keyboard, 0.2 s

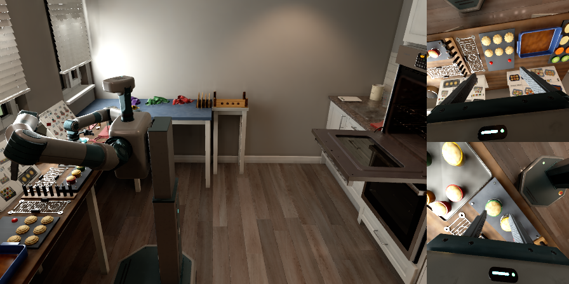R -875 961 1753, -1 100 0, 66 0 -76, 64. L -862 700 1205, -33 94 0, 1 0 -100, 126. Base. Camera 1057, 0 42 91, 100 -1 0

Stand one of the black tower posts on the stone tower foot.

R> d7 r17 s38 e4 x28
